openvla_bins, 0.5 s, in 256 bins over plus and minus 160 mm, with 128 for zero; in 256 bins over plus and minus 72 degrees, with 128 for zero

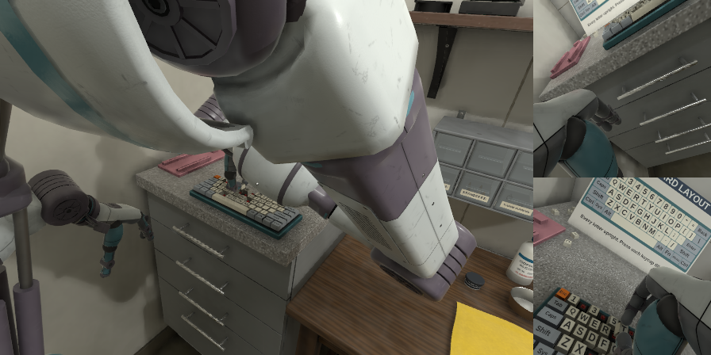R -65 27 836, -8 88 47, 62 -33 71, 3, tips 24 41 133, 27 73 135, 9 55 90. L -350 186 780, -8 87 49, -36 43 -83, 119, tips 22 14 152, 30 -130 154, 6 -130 154. Base. Camera 1332, 7 -88 -47

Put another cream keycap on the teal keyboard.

128 132 129 127 131 129 3 128 128 128 128 128 128 128 128 128 128 128 128 128 128 128 255 128 128 128 128 128 128 128 128 128 128 128 128
